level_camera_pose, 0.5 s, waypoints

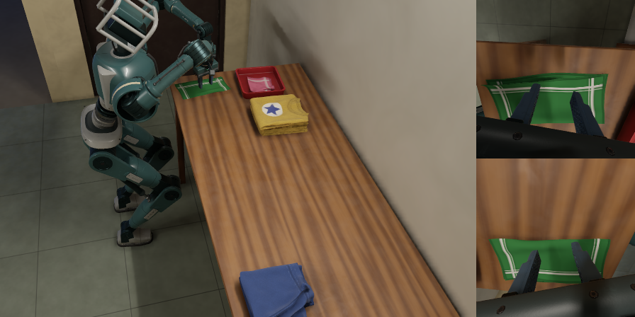R -92 1305 1794, -1 100 9, -82 4 -58, 47. L -109 1307 1930, -3 100 -3, 100 3 8, 46. Base. Camera 1384, 3 71 70, 100 -5 0
R477826699499600509418504442047 L473827732497600497600503508046 B500500500

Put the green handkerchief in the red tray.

R478834705500600503406501466050 L467835728503600492594500535049
